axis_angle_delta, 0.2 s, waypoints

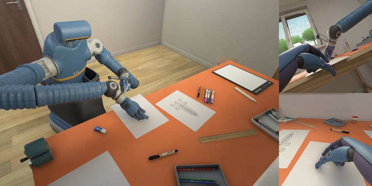R 851 -106 13, 36 56 -74, 84 -54 1, 16, tips 17 18 144, 15 64 142, 6 34 80, -9 31 70. L 644 -39 4, 47 -73 -50, -54 22 -82, 17, tips 16 -17 145, 15 -64 142, 6 -36 80, -9 -32 71. Camera 1174 -668 662, -43 66 -61, 83 55 2

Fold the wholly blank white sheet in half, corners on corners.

right position: -0.5 0.4 -0.4; rotation: 0.36 0.55 0.75 0.9; gripper: 1.9; thumb: -0.6 -0.7 -0.2; index: 0.0 -0.1 0.0; middle: 0.0 0.1 0.1; ring: 0.0 0.0 0.0
left position: 0.0 0.0 0.0; rotation: -0.21 0.97 -0.12 0.1; gripper: 1.6; thumb: -0.1 -0.2 0.0; index: 0.0 0.0 0.0; middle: 0.0 0.1 0.0; ring: 0.0 0.0 0.0
